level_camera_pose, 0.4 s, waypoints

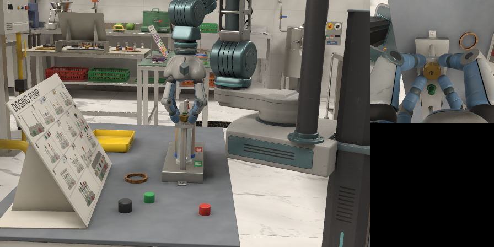R 5 284 1253, 0 100 0, -69 0 73, 37, tips 0 -28 157, 28 0 157, 0 28 158, -28 0 157. Base. Camera 463, 1 24 97, 100 -3 0
R501571563500600500431500573037t500500500i500500500m500500500r500500500 B500500500

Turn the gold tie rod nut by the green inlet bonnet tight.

R501571563500600500400500490037i499500500
